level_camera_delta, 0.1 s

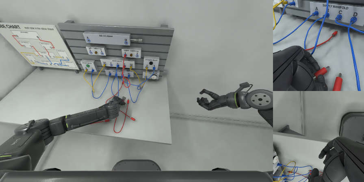R 303 414 301, -74 15 66, 2 98 -20, 15, tips 14 20 91, 14 58 92, 5 37 62, -9 34 55, -18 33 50. L -96 611 394, 51 77 38, 68 -10 -73, 5, tips 14 -26 91, 15 -50 92, 6 -37 62, -8 -34 55, -18 -33 49. Base. Head 0 52. Camera 614, 0 78 62, 100 0 0

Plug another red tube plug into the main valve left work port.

R500500501500500500499t500500500i501500500m500499499r500500500l500500500 L501503500500500498495t501487493i502511492m500500497r500500497l500500498 E500499
